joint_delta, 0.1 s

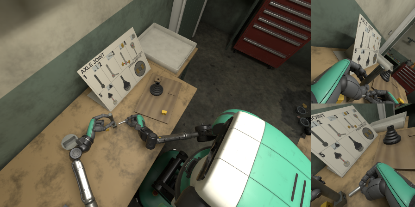R joints 16 11 -49 113 -41 -85 135, 497 -26 20, 75 36 -56, 38 -92 -8, 0, tips 10 42 122, 18 49 123, 6 44 69, -10 41 61, -21 40 54. L joints 42 35 -36 83 116 -54 4, 535 44 100, -37 -88 -29, -92 40 -3, 12, tips 15 -32 124, 24 -59 125, 7 -59 125, -10 -43 56, -22 -42 51. Torso joints 242. Base. Camera 225 170 867, 23 -41 -88, -77 -63 9

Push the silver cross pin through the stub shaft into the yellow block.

R497512499488508537545501t506502500i499502501m500500500r500500500l499500501 L504498500495501497500488t501479493i498510496m499509496r500501501l500500500 T499 B500500500
